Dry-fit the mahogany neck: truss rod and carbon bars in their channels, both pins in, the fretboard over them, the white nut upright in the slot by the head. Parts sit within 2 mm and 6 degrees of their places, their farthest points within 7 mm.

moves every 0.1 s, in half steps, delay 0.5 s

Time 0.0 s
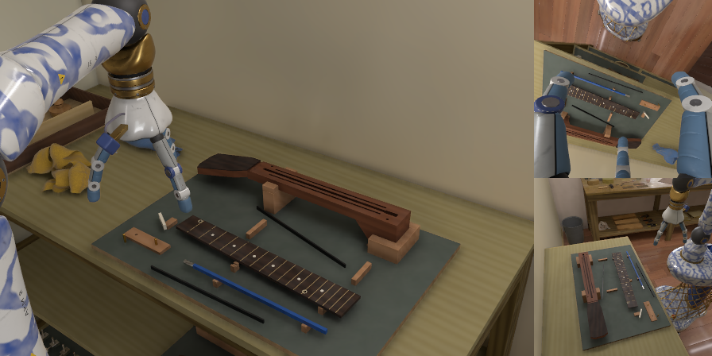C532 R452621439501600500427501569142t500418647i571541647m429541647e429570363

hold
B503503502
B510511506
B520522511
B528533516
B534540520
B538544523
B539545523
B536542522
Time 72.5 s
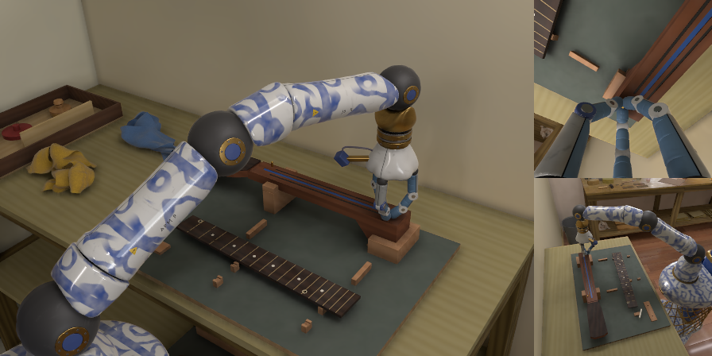C532 R549668486500600500555500584000t500492646i507504646m492504646e479608446

R501500502t500499500i501500500m499500500
R501498502t500499500i501501500m499501500
R500492500t500498500i501501500m498501500
R500484500i501501500
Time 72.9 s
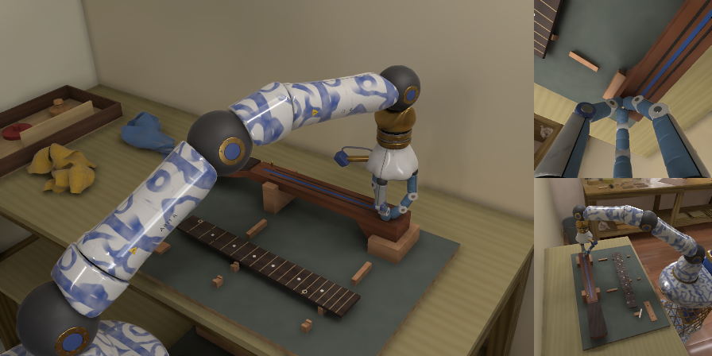C532 R549668486500600500555500584000t500492646i507504646m492504646e479608446

R500482500
R500486500t500498500i502501500
R500492500
R500496500m500501500
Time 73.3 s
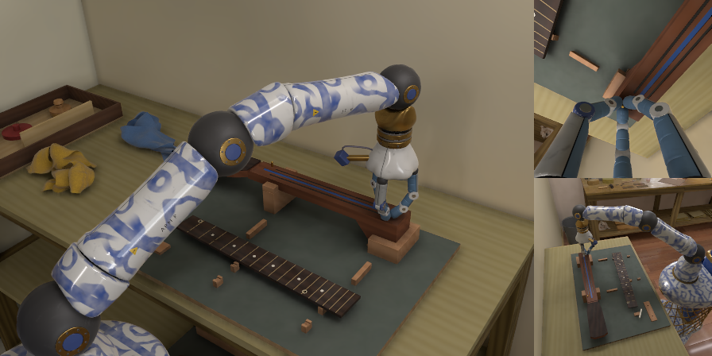C532 R549668486500600500555500584004t500490647i508505646m491505646e479608446

hold
hold
Rt500502500i498499500m501499500
Rt500505500i497498500m503498500
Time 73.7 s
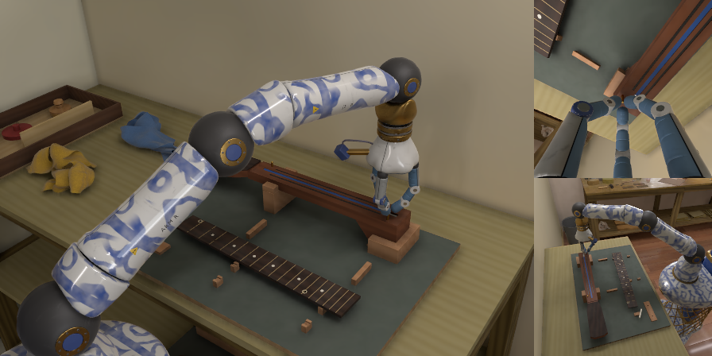C532 R549665486500600500555500584007t500488646i509506646m490505646e480608446

R500502500i497498500
Rt500505500i496498500m503498500
Rt500505500i496498500m503498500
Rt500504500i496497500m504498500
Rt500502499i498498499m503499500
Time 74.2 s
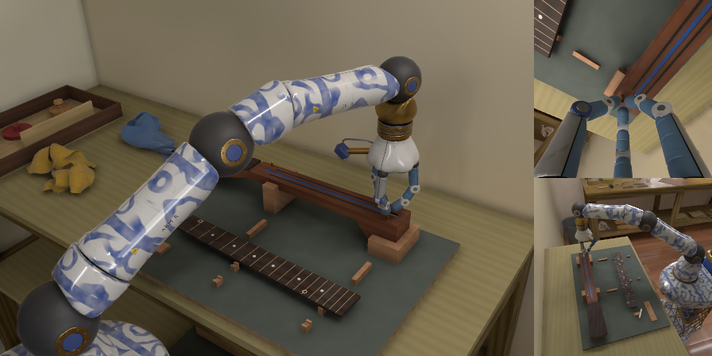C532 R549664486500600500555500584007t500489646i510506646m490506646e480609446

R500502500t500506497i494496496m506497497
R500506500i493496496
R499508498
R500510500i494496497
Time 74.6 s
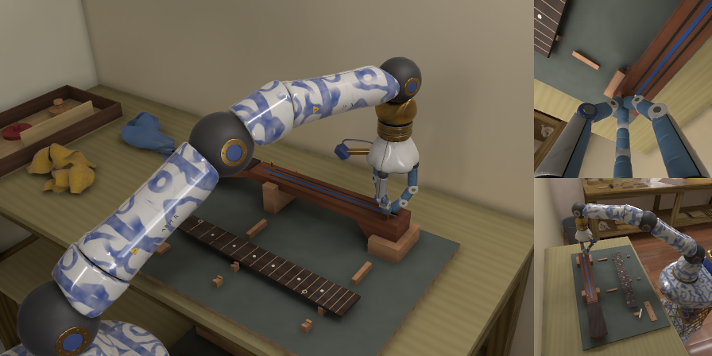C532 R549665486500600500555500584000t500493648i507505647m492504647e480609446

R500512500t500507497i491494495m508495496
R501518502
R500520500
R500522500m506495496
R500522500
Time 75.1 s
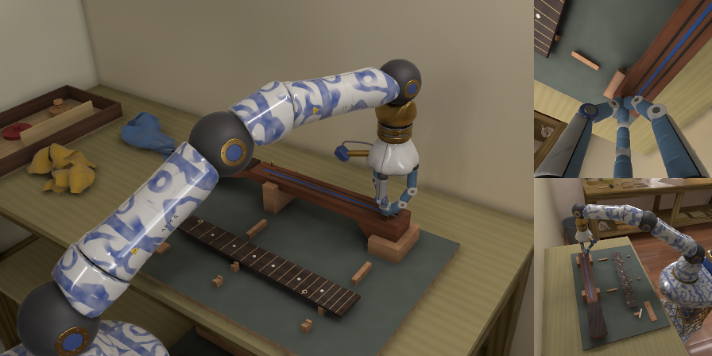C532 R549666486500600500555500584000t500494647i506505647m494504647e480608446

R501522502
hold
R503522501
hold
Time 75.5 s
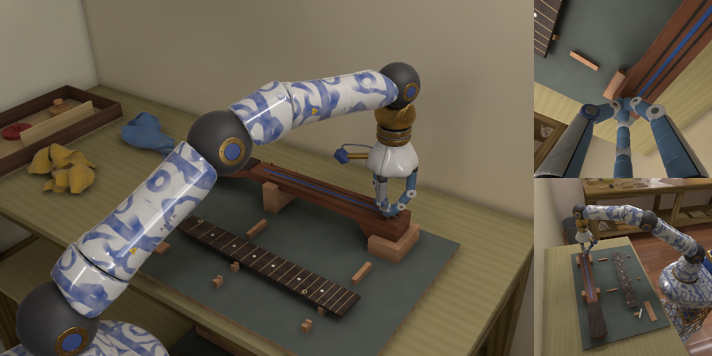C532 R549667486500600500555500584000t500496646i504503646m495504646e479608446

hold
R501514502t500503498i497498498m503498498
R501506502t500501500i499500500m501500500
R501498502t500499500i501500500m499500500
R500488500t500498500i502501500m498501500
R500482500t500498500m498501500
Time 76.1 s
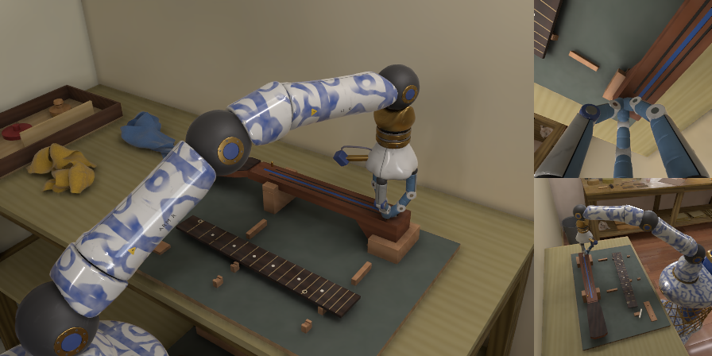C532 R549668486501600501555499584000t500496646i504503646m495504646e479608446

R500482500t500493500i505503500m494503500
R502490499t500492500i506503500m494503501
hold
hold
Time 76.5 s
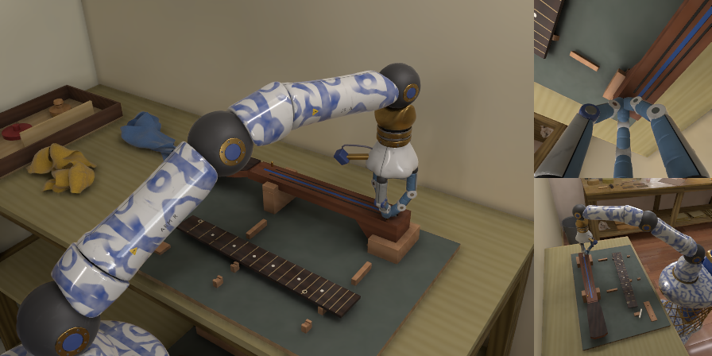C532 R549667486500600500555500584000t500495647i505504647m494504646e479608446

Rm499500500
Ri501500500
hold
R498498501t500497500i503501500m498501500
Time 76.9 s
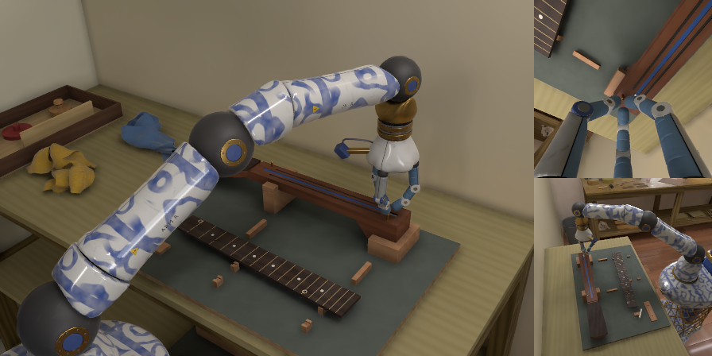C532 R550664486500600500555500584010t500487647i510507646m489507646e480609446

R493490499t500492500i507504500m493504500
R483484498t500487500i511507500m489506500
R465486493500502500500t500484500i514508500m485508500
R446492492t500483500i516509500m484509500
R430498491500504500500t500483500i516509500m484510500
R422506489500504500500t500483500i517509500m484510500
R418514486500504500500t500487500i513507500m488507500
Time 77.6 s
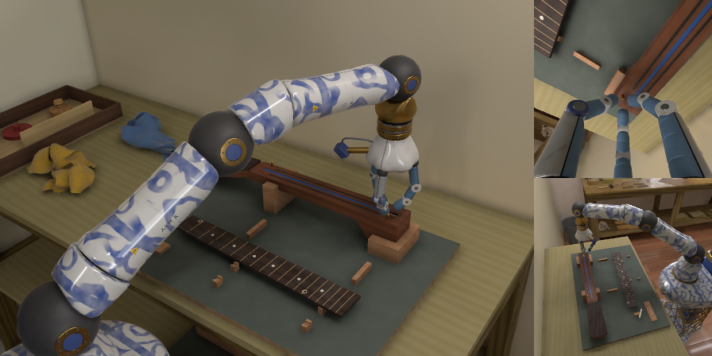C532 R549664486500600500555500584019t500482647i515509646m485509647e479608446

R418518486498504501500
R419520488498504501500i503502500
R420524490498504501500
R421526487499504503500
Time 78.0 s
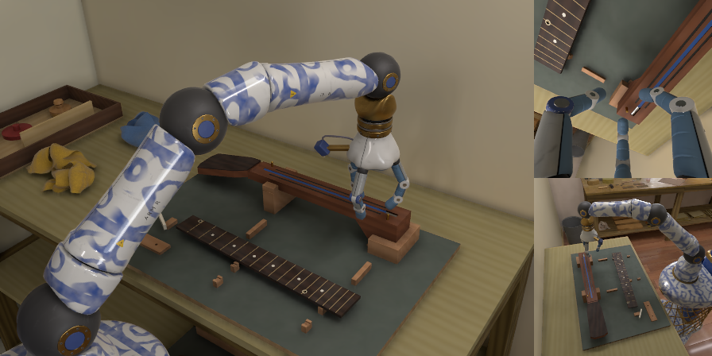C532 R538662484500600500556500583060t500461647i532519647m467519647e469596443

R421526487501504502500
R424528488500504500500
R426532489498504501500
R436532490499504503500
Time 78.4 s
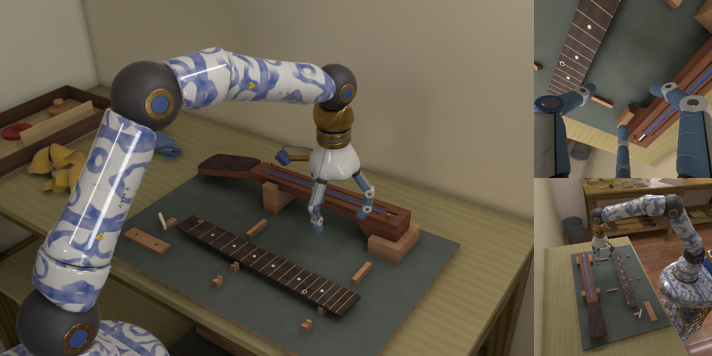C532 R521666481501600500559499581086t500449647i544525647m456525647e455584438

R451530492
R468524494500502500500
R483518498
R493510499
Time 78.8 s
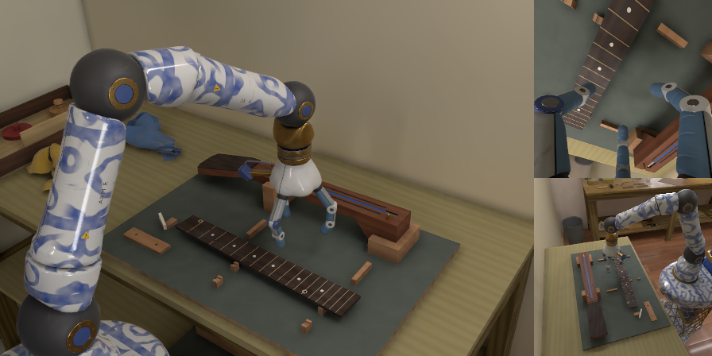C532 R504672478501600501561499579087t500448647i544525647m456526647e445578433

hold
hold
hold
hold
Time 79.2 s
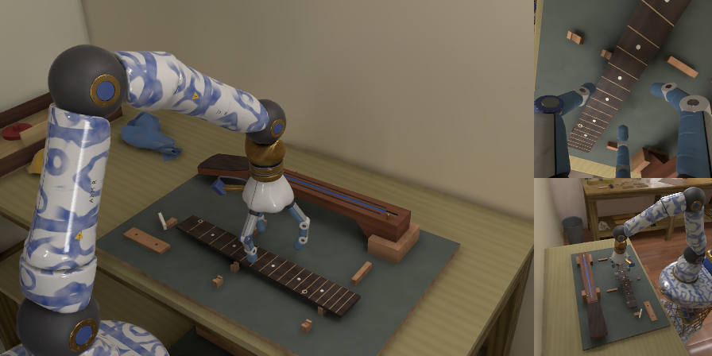C532 R493679477501600500563499578087t500448647i544525647m456526647e441576430

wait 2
R499508498
R496516497
R496522497
R498522496
R499518498
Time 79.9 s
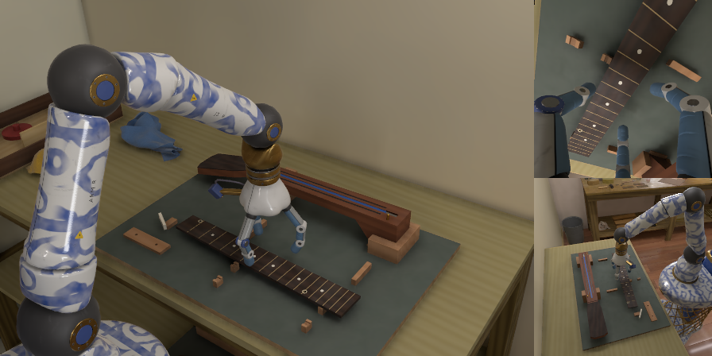C532 R492680477500600500563500578087t500448647i544525647m456526647e441576430

R499516498
hold
R500502500
hold
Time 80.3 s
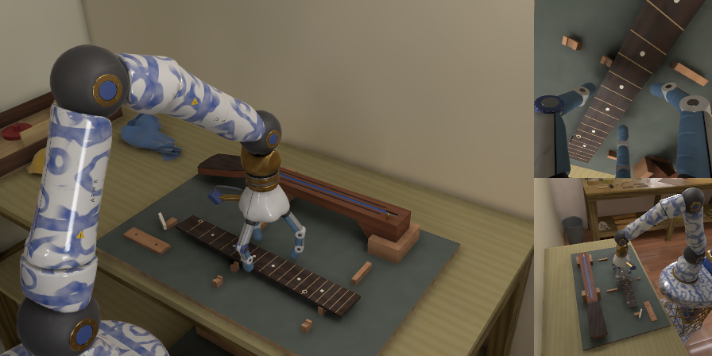C532 R491684476500600500563500578087t500448647i544525647m456526647e441576431

hold
Rt500505500i495497500m505497500
Rt500511500i490495500m510494500
Rt500512500i490494500m510494500
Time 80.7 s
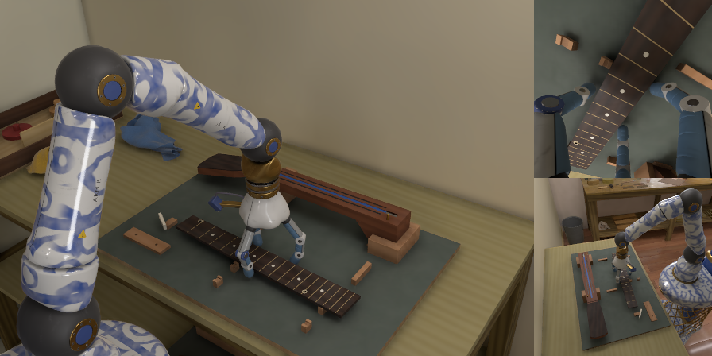C532 R491686476500600500563500578087t500448647i544525647m456526647e442577432

Rt500500499i499500500m501499500
Rt500502499i497497499m504497499
Rt500507498i493495498m508494498
R500500500i492494498
Rt500512498i490493498m510492498
Rt500512498
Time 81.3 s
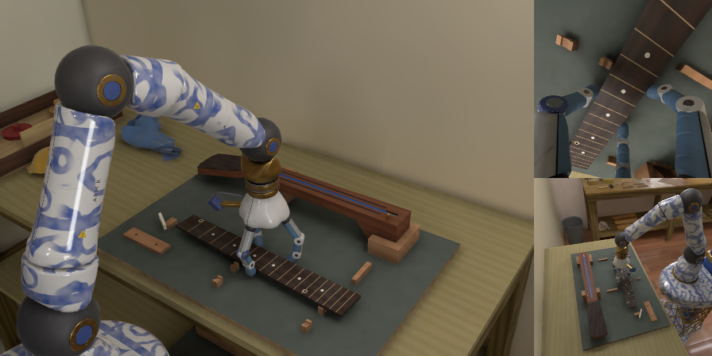C532 R491686476500600500563500578073t500455647i538523647m462523647e442577432

Ri493493498
Rm508492498
hold
Ri495493499m507491498
R501490502
R505476504
R519460515
R535448529i495492498m506490498
R552446543498498501500
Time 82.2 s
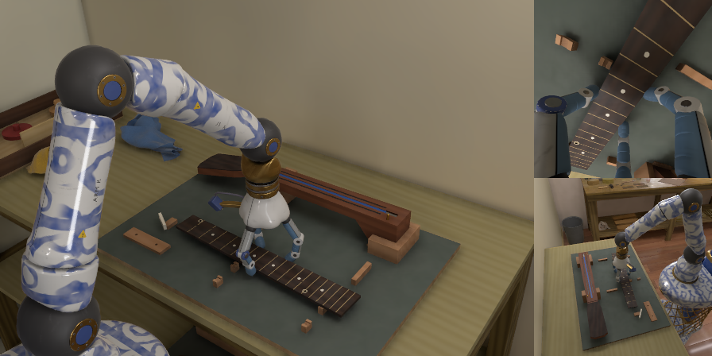C532 R491686476500600500563500578068t500455646i534521646m465522646e442577432

R564450553500496500500
R571460558500496500500e538534550
R574466560502496499500i496492499
R575472562502496499500
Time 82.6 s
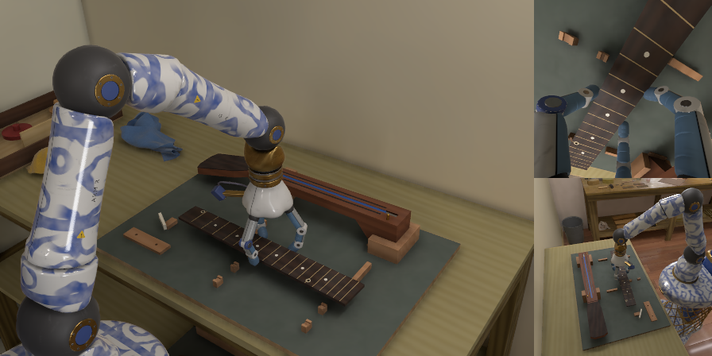C532 R494680478500600500563499578068t500454646i534521646m465521646e442577432

R575478562
R573486561502498499500
R569492559502496499500i497492498m505490498
R555500546
